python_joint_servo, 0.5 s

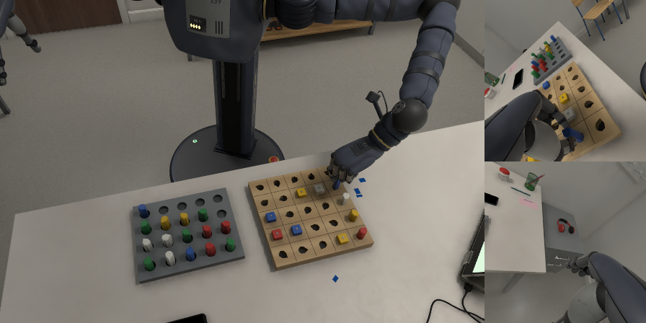R joints 89 67 -54 120 78 -98 47, 475 -294 1062, 0 0 -100, 100 0 0, 96, tips 15 -12 123, 21 106 124, 4 106 125, -13 107 122, -28 104 102. L joints 66 103 -87 111 126 -47 -68, 362 430 808, 3 -2 -100, -56 83 -3, 4, tips 15 -33 124, 16 -60 125, 7 -45 63, -10 -42 56, -22 -41 51. Torso joints 584. Camera 944 346 1526, -60 -18 -78, -30 96 1
right.servo_j([1.557, 1.169, -0.938, 2.088, 1.367, -1.702, 0.827])
right.gripper.move(0.096)
right.move_thumb(0.015, -0.012, 0.123)
right.move_index(0.021, 0.106, 0.124)
right.move_middle(0.004, 0.106, 0.125)
right.move_ring(-0.013, 0.107, 0.122)
right.move_little(-0.028, 0.104, 0.102)
left.servo_j([1.157, 1.801, -1.511, 1.940, 2.194, -0.826, -1.191])
left.gripper.move(0.004)
left.move_thumb(0.015, -0.033, 0.124)
left.move_index(0.016, -0.060, 0.125)
left.move_middle(0.007, -0.045, 0.063)
left.move_ring(-0.010, -0.042, 0.056)
left.move_little(-0.022, -0.041, 0.051)
torso.move(0.584)

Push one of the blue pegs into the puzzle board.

left.servo_j([1.151, 1.794, -1.523, 1.934, 2.197, -0.813, -1.203])
left.gripper.move(0.000)
left.move_thumb(0.016, -0.045, 0.120)
left.move_index(0.018, -0.047, 0.121)
left.move_middle(0.007, -0.044, 0.063)
left.move_little(-0.021, -0.041, 0.051)
